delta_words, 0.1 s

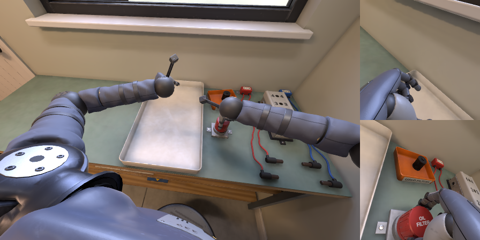R 203 502 389, 0 100 0, 53 0 85, 50, tips 15 14 124, 24 79 126, 6 78 126, -10 42 57, -22 41 51. L -43 406 580, 47 62 63, 80 0 -60, 40, tips 15 -9 125, 15 -84 125, 6 -44 74, -10 -40 66, -21 -40 59. Base. Head 26 51. Camera 576, 0 78 63, 100 0 0

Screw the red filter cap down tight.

R up 1 cw 26 close 15t503533492i498482496m500481495r500502499l501499501 L right 0 close 1i499499500m500500500r500500499l500500500 B500500500
